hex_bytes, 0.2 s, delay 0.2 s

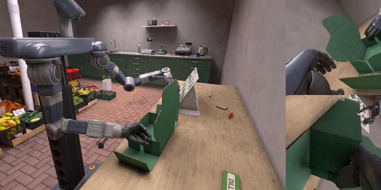R 24 443 583, 84 43 -33, 38 -4 92, 0, tips 13 42 124, 19 54 126, 3 55 126, -12 43 119, -28 49 110. L 185 352 962, 6 81 -58, -8 59 81, 50, tips 15 -14 124, 21 -79 126, 4 -79 125, -13 -80 122, -27 -82 109. Base. Camera 503, 0 34 94, 100 -1 0

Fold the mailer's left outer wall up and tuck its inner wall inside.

800800800800800800FFF8008008008008008008008008008008008008008008007F09379708B07C779C6EC7FF8198008007DA8008007E78018007E88008017DC800800800800
